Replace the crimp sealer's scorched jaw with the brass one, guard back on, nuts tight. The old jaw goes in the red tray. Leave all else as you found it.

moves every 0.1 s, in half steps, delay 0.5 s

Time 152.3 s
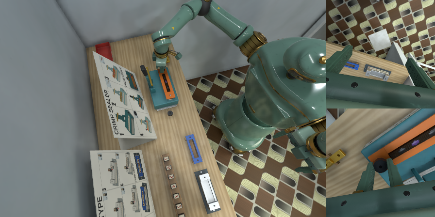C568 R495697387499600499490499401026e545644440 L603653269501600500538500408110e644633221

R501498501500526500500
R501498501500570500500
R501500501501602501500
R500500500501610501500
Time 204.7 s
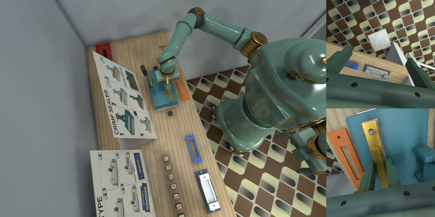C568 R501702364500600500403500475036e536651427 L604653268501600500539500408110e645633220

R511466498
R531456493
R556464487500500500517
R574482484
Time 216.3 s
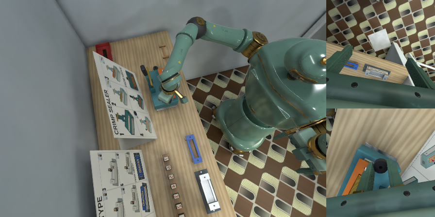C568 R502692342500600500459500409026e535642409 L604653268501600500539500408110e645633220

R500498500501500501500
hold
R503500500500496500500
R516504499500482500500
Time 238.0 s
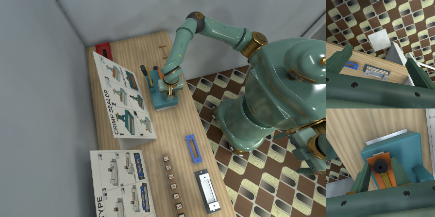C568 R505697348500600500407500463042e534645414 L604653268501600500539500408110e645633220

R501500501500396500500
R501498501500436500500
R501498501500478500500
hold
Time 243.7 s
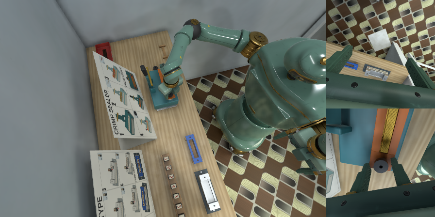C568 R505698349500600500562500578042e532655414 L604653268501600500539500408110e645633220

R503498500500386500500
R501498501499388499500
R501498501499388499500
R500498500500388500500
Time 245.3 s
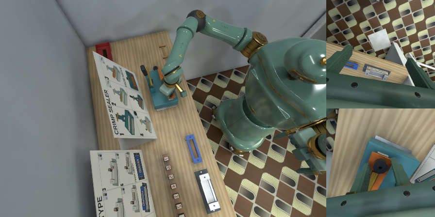C568 R505698349500600500441499419042e535644414 L604653268501600500539500408110e645633220

R500500500500500500474
hold
R500500500500526500500
R500500500500570500500
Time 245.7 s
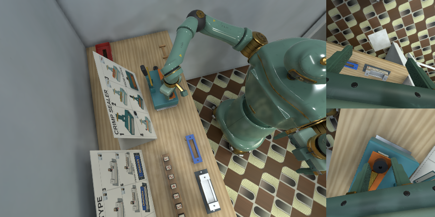C568 R505698349500600500441500419026e535644414 L604653268501600500539500408110e645633220

R500500500500600500500
R500500500500608500500
R500500500500610500500
R500500500500608500500
R500500500501608501500
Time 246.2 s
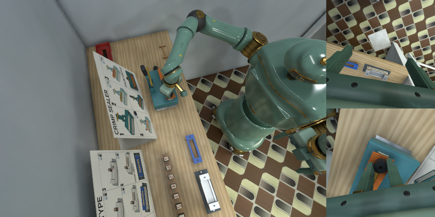C568 R505698349500600500430500429026e535645414 L604653268501600500539500408110e645633220

R500500500501610501500
R500500500500610503500
R500500500500608503500
R501500499501608501500
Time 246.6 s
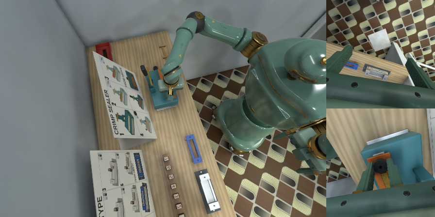C568 R505698349500600500400500493026e534646414 L604653268501600500539500408110e645633220

R501500499501610501500
R501500499501610501500
R501500499501608501500
R501500499501608501500
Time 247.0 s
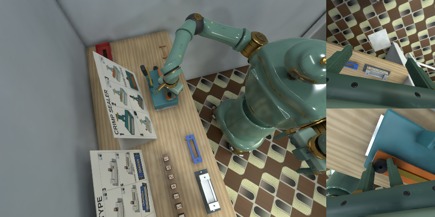C568 R505698349501600500435500576026e533650415 L604653268501600500539500408110e645633220

R501500499501610501500e495522494
R501498499501610501500
R501498499501610501500
R501498499501610501500
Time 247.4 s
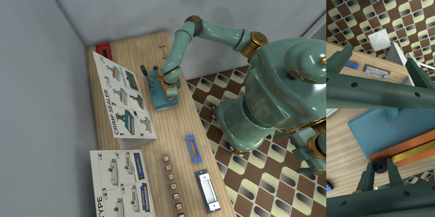C568 R505698349501600500512500599026e533653415 L604653269501600500539500408110e645633220

R501498499500610500500
R500498497500586500500
R500498497499544501500
hold
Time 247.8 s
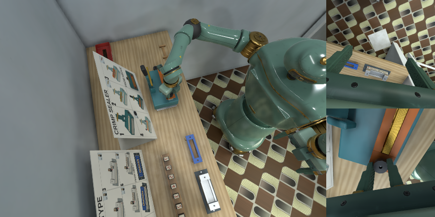C568 R505698349500600500581500558026e532657414 L604653268501600500539500408110e645633220

hold
R501498499500504500515
R501498499500504500514
hold
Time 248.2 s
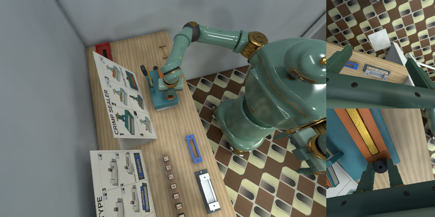C568 R505698349501600500600499498026e531659414 L604653268501600500539500408110e645633220

hold
R501496501500496500500
R500482503500482500500
R497466508500464500500
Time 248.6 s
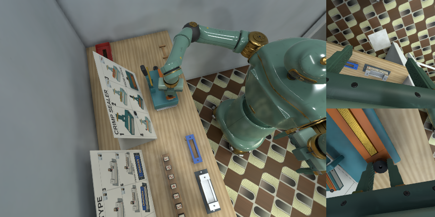C568 R505698349500600500600500492041e531660413 L604653268501600500539500408110e645633220

R487470536500436500500
R476484565500410500503
R468494581500400500500
R466498582500398500500
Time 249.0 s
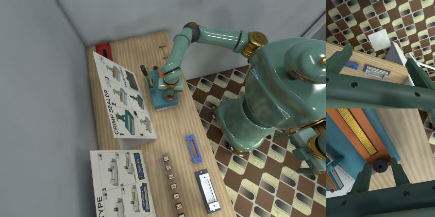C568 R505697349500600500600500495040e531658414 L604653268501600500539500408110e645633220

R468498581500396500500
R468498581501396499500
R469498582501398499500
R468498583500396500500
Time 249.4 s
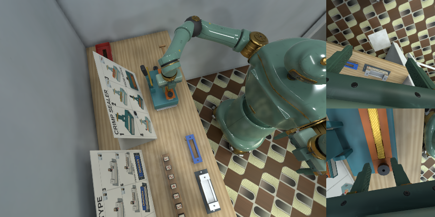C568 R502692358500600500588500547043e534653422 L604653268501600500539500408110e645633220

R468498583500396500500
R468500581501396501500
R471510572501396501500
R476522563500398500500
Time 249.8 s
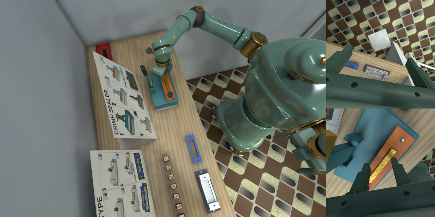C568 R495692376501600500529500596043e539650433 L604653268501600500539500408110e645633220

R484544545501402499500
R492562527501412499500
R497556511500436500500
R500536503499464501500
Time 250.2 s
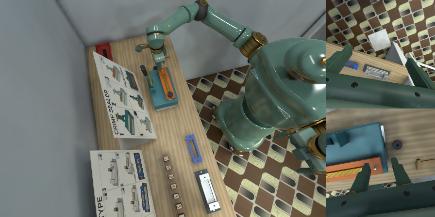C568 R488693394500600500453500588043e543649440 L604653268501600500539500408110e645633220

R503516500500484500500
hold
hold
hold
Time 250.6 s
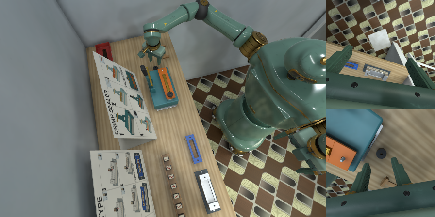C568 R485704403500600500408500538043e544653443 L604653268501600500539500408110e645633220

R500510500499500501497
R500522497
R501532499
R501536499
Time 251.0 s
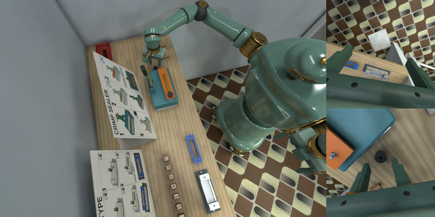C568 R485707403500600500404500527043e544654443 L604653268501600500539500408110e645633220

R501530499
R501518499
R501508499
hold
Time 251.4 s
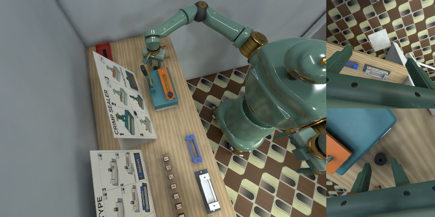C568 R485711402500600500404500527040e544656444 L604653268501600500539500408110e645633220

hold
R501498501500500500460
hold
hold
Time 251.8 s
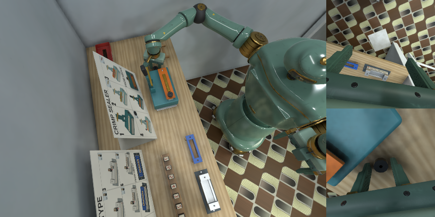C568 R485716402500600500404500527040e543658444 L604653268501600500539500408110e645633220

hold
hold
hold
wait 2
R500480500500486500500
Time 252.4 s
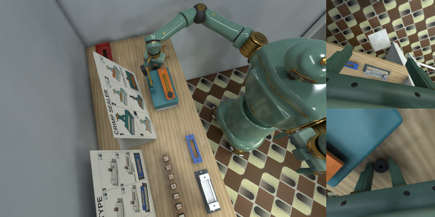C568 R485716402500600500404500527026e544658444 L604653268501600500539500408110e645633220

R500460500500468500500
R501432499500448500500
R503414497501428499500
R509416486501414499500
R515432472501408499500
R522452461501404499500
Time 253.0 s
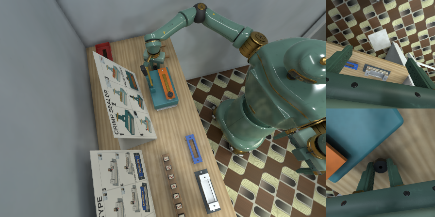C568 R484712402500600500401500516026e544657444 L604653268501600500539500408110e645633220

R525470456500408497500
R522484461499428499500
R517494471500452500500
R509498486500476500500
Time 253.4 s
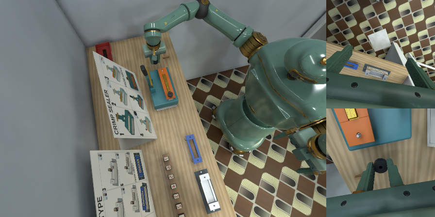C568 R486695399500600500410500456026e544648441 L604653268501600500539500408110e645633220

hold
hold
R515502492500482500500
R525506486500466500500
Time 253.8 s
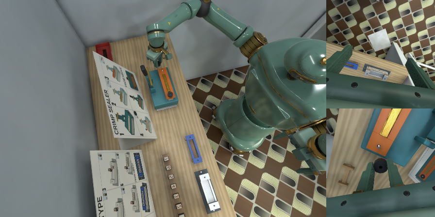C568 R490691391500600500447500415026e544644438 L604653268501600500539500408110e645633220

R523510487499472499500
R515514492499484499500
R506512497500492500500
R503508500
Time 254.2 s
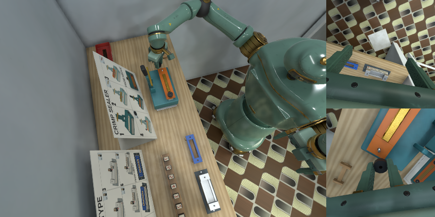C568 R491691390500600500451500413026e544644438 L604653268501600500539500408110e645633220

R503506500
R501506501
R501508501
R501508501
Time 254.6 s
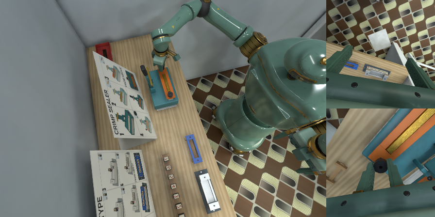C568 R495694387500600500469500405026e544645439 L604653268501600500539500408110e645633220

R500504500
hold
hold
R500502500500548500500
